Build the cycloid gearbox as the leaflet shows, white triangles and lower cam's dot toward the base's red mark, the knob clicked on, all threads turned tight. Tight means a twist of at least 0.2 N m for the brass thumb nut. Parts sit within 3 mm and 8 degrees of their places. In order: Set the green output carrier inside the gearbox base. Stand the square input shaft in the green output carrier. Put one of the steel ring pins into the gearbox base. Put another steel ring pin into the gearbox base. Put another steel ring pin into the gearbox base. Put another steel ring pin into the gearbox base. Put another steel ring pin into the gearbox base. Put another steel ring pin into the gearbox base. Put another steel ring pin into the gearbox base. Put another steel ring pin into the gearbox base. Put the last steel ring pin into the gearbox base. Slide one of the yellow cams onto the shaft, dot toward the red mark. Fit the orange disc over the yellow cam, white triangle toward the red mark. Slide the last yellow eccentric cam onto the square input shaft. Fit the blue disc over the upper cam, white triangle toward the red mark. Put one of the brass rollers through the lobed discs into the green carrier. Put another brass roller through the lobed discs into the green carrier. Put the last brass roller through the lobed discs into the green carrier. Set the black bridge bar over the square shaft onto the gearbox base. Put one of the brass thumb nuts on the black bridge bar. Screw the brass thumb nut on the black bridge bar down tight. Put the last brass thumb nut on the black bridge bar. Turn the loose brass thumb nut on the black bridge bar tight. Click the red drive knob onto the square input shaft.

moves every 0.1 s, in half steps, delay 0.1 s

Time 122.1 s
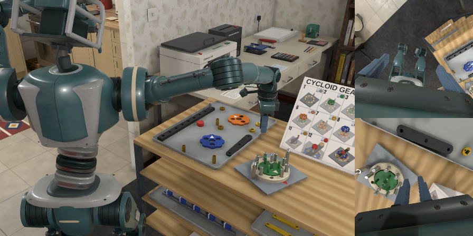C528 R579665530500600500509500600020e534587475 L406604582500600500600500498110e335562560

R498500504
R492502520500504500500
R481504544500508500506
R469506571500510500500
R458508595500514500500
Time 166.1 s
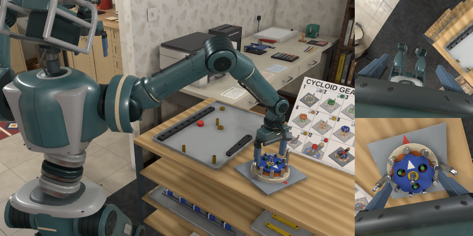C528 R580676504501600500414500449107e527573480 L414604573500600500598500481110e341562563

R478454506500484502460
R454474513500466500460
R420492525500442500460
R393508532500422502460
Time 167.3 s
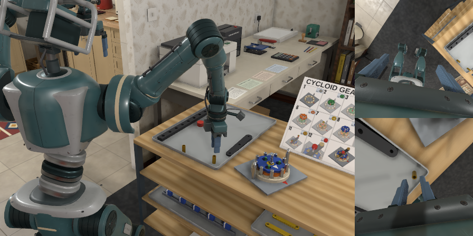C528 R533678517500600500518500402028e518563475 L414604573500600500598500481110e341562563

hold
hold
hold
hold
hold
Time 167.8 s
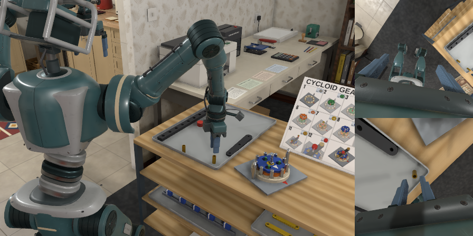C528 R533678517500600500518500402028e518563475 L414604573500600500598500481110e341562563

R502500500
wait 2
R500516498
R500530496
R500534496
R500530498
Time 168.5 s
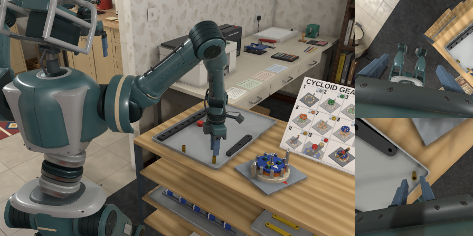C528 R533681517500600500518500402028e520564477 L414604573500600500598500481110e341562563

R500522500
R498514500500500498472
R500506500
R500502500
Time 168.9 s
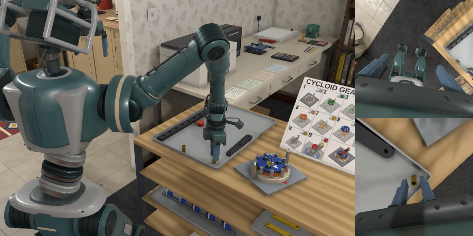C528 R532687516500600500518500402023e523567481 L414604573500600500598500481110e341562563

hold
hold
hold
R500498500
R500482500
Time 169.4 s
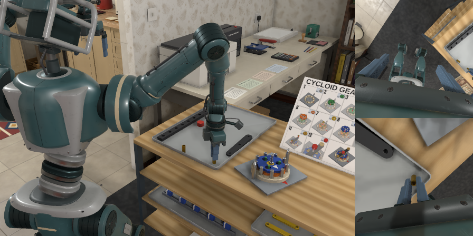C528 R532687516500600500518500402012e523567481 L414604573500600500598500481110e341562563

R504464500
R522454494
R546452487500502502500
R572454479
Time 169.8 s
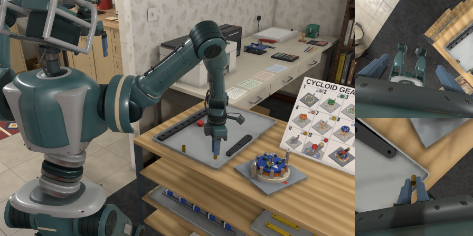C528 R535680516501600500518500402012e519564476 L414604573500600500598500481110e341562563

R594458476
R605464472
R607466470500502498500
R609466472
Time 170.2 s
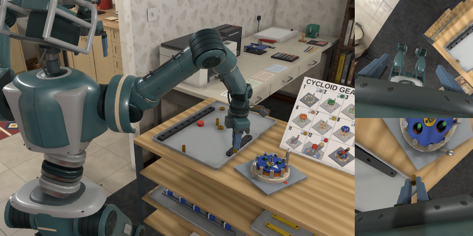C528 R557669510499600500517500401012e520569464 L414604573500600500598500481110e341562563

R607468472498502498500
R600472474498502500500
R590476476
R570486481
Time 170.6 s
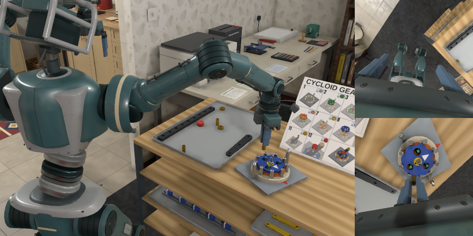C528 R577663504499600500515500401012e524574464 L414604573500600500598500481110e341562563

R548500487
R526516492
R510526498
R502526500
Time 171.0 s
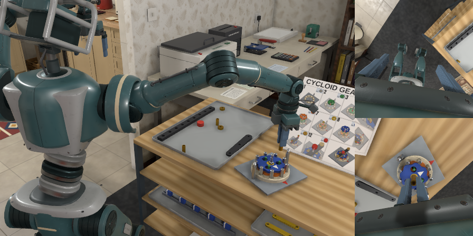C528 R589664501499600500515500401012e529582466 L414604573500600500598500481110e341562563

R500520500
hold
hold
hold
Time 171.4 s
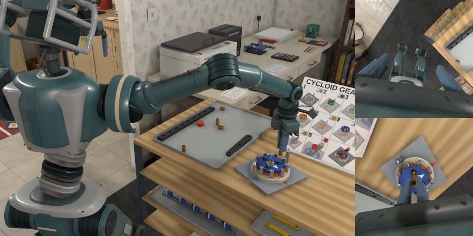C528 R589667501500600500515500401012e530583466 L414604573500600500598500481110e341562563

R500500500
R500502500
R500512500
R500524498
R500530498
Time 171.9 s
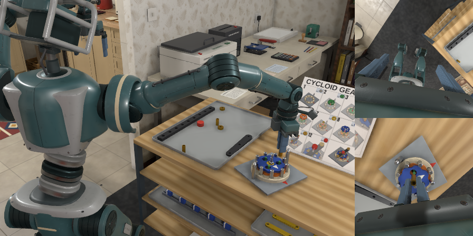C528 R589669501500600500515500401012e530583466 L414604573500600500598500481110e341562563

R500528500
R500522500
R500516500
hold
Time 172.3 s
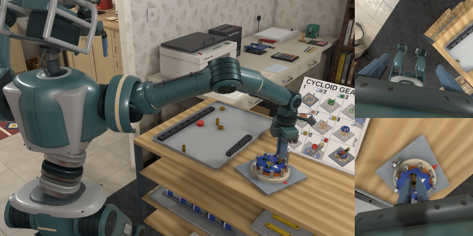C528 R589675501500600500515500401012e532586467 L414604573500600500598500481110e341562563

R500502500
hold
R500500500
R500502500
R500514500
R500524500
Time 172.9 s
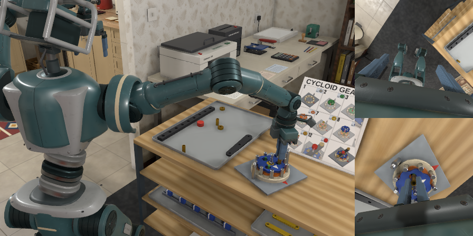C528 R589677501500600500515500401012e532587467 L414604573500600500598500481110e341562563

R500528500
R500524500
R500514500
hold
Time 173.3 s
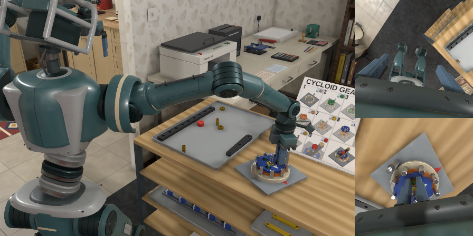C528 R589681501500600500515500401012e533589468 L414604573500600500598500481110e341562563

hold
R500502500500500500510
R500502500500500500509
hold
hold
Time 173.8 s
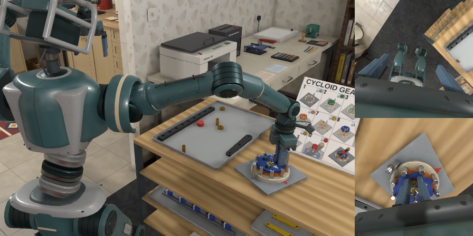C528 R589682501500600500515500401021e533589468 L414604573500600500598500481110e341562563

R500496500
R500478500
R498456504500502500507
R492440520
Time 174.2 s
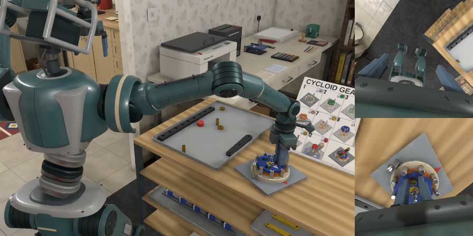C528 R589680501500600500515500401021e533588468 L414604573500600500598501481110e341562563

R481436538500504500500
R465452567500508500500
R452476591500510500500
R446496603500512500500e507498534
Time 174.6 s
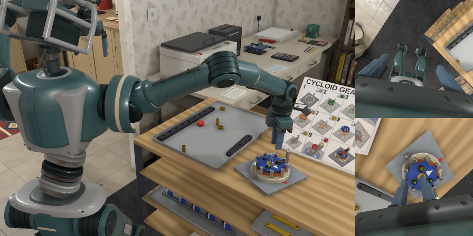C528 R583667513500600500511500401028e530580471 L414604573500600500598501481110e341562563

R444508607500512500500e511506540
R444512607500512500500e513508552
R444512607502514500500e511510560
R442514609502514500500e507508568
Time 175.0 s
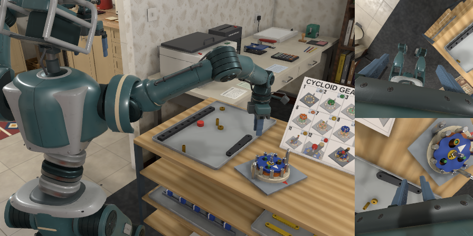C528 R571668536501600499501499400028e532582482 L414604573500600500598501481110e341562563

R444512609502512500500e503506578
R446510609502512500500e494500586
R446508609502512500500e484498596
R446510609502512500500
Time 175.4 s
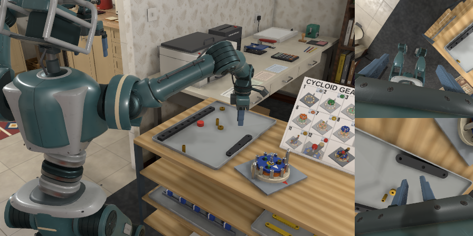C528 R558671560500600499492499400028e531582502 L414604573499600500598501481110e341562563

R446510609502512500500
R450514601502512500500
R456518587502510500500
R471522559502506500500
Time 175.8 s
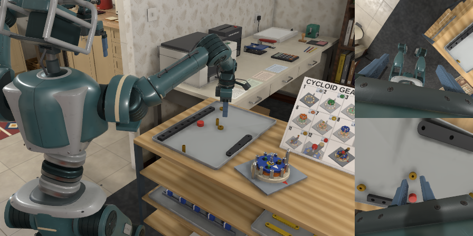C528 R546674583500600499483499402028e524585523 L414604573500600500598500481110e341562563

R485522536502504500500
R496514516
hold
hold
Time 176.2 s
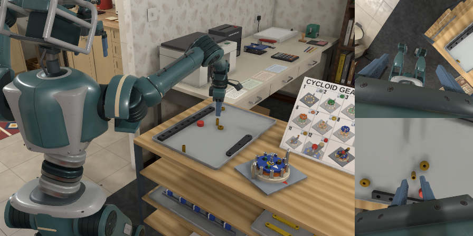C528 R542678590500600499480499402028e523587527 L414604573500600500598500481110e341562563

hold
hold
R498514500
R496530502
R496534502
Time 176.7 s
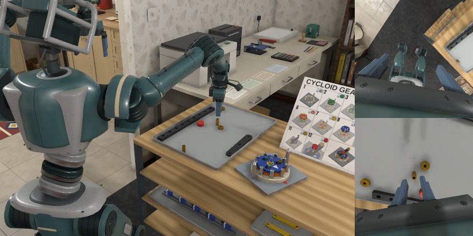C528 R542680590500600500480500402028e523589528 L414604573500600500598500481110e341562563

R498528502
R500522500
R500514500502500498472
R500508500
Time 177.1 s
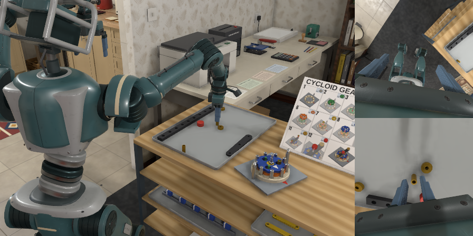C528 R542686590500600500480500402028e523591530 L414604573500600500598500481110e341562563

R500502500500500500500
hold
hold
hold
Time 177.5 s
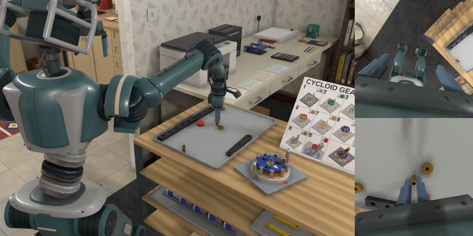C528 R542687590500600500480500402013e523591530 L414604573500600500598500481110e341562563

R500496500
R500480500
R502464494
R513456470
R525456440
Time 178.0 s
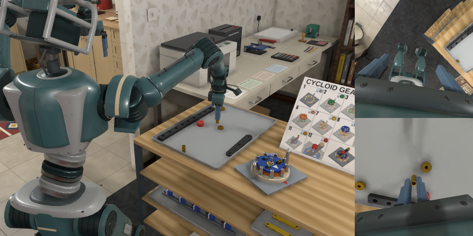C528 R542681589500600500480500402013e523586526 L414604573500600500598500481110e341562563

R538462413
R548472393
R550476383498502502500e532486389
R550478381
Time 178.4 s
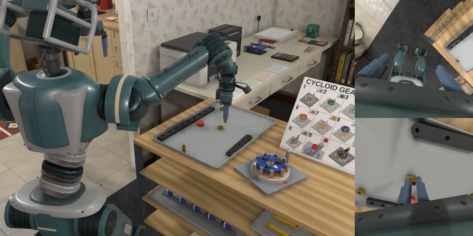C528 R550674572501600501480501402013e528581510 L414604573500600500598500481110e341562563

R550480383498502500500
R550480383
R552478381
R552476381
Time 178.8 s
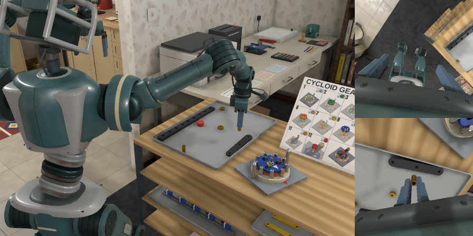C528 R561669546500600501478501402013e532579486 L414604573500600500598500481110e341562563

R552476383498502500500
R552476385
R548480399
R537484419498502500500
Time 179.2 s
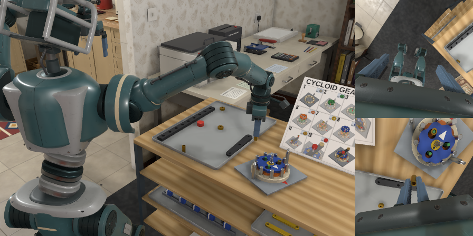C528 R574664517500600501478501403013e527576468 L414604573500600500598500481110e341562563

R525498448
R512514476
R504522492
R500518496
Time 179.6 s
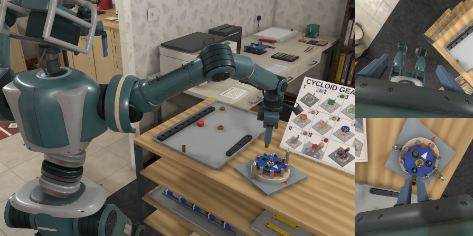C528 R578665508500600500477500403013e527576466 L414604573500600500598500481110e341562563

R500510500
hold
hold
R500500500
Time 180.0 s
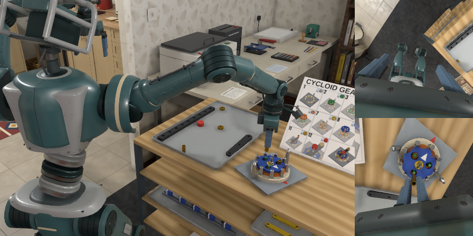C528 R578667507500600500477500403013e527577466 L414604573500600500598500481110e341562563

R500502500
R498512500
R498524498
R500530498
R502530498500500498500
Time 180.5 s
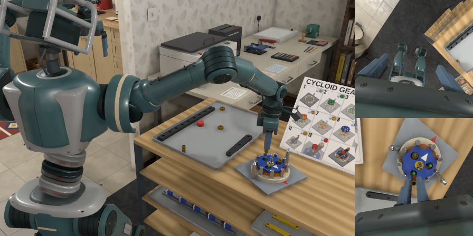C528 R578671507500600500477500403013e528579467 L414604573500600500598500481110e341562563

R500524500
R498516500
R500508500
hold
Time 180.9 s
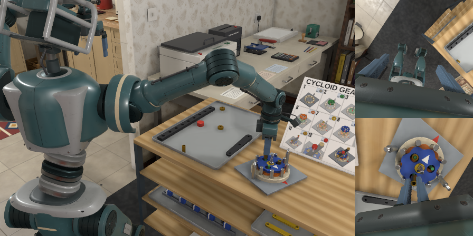C528 R578675507501600500477500403013e529580467 L414604573500600500598500481110e341562563

R500500500
hold
R500502500
R500512500
R500524500
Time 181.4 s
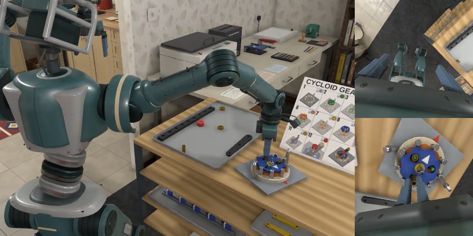C528 R578676507500600500477500403013e529580467 L414604573500600500598500481110e341562563

R500528500
R500526500
R500514500
hold
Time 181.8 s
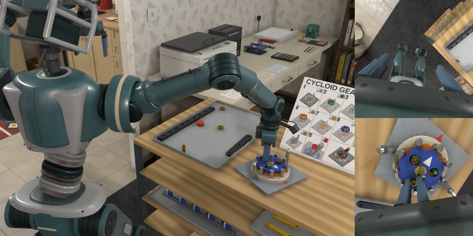C528 R578681507500600500477500403013e531583468 L414604573500600500598500481110e341562563

hold
R500502500500500500510
R500502500500500500508
hold
hold
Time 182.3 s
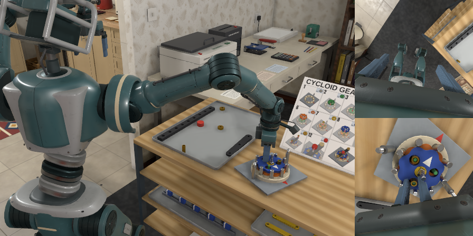C528 R578682507501600500477500403021e531583468 L414604573500600500598500481110e341562563

R500490500
R498472500
R482462508500496500507
R458464517500490500500
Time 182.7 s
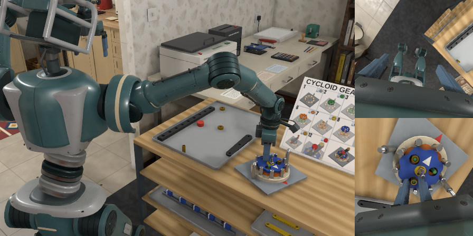C528 R578679507501600500477500403021e530582468 L414604573500600500598500481110e341562563

R428476527500486502500
R401488538500480502500
R385498542500478500500
R379500544500476500500
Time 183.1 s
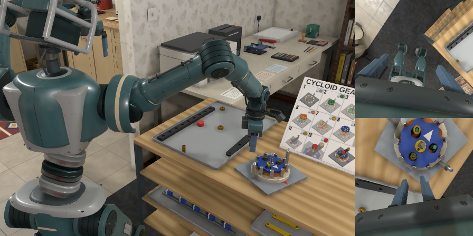C528 R560673514500600500490500401028e523570468 L414604573499600500598501481110e341562563

R379502544500476502500e484474518
R381502546500476502500e490480524
R381502546502476502500
R381502546502476502500e501492536
